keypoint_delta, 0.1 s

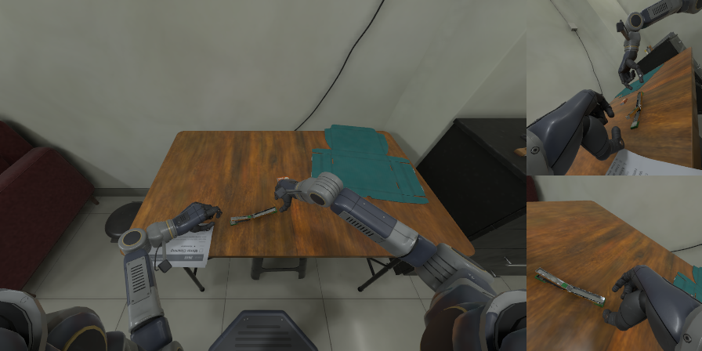R 57 574 383, -25 96 -7, -27 0 96, 23, tips 15 20 124, 15 74 125, 6 43 74, -10 40 66, -21 39 60. L -158 591 326, 56 73 39, -59 68 -42, 9, tips 18 -30 106, 18 -64 108, 7 -44 74, -10 -40 66, -22 -39 59. Base. Head 0 48. Camera 640, 0 75 67, 100 0 0

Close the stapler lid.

R483502500503500496499500504t500500500i500500500m500500500r500500500l500500499 L493502501508496498508494495t500500500i500500499m500500499r500500500l500500500 B500500500 E499500
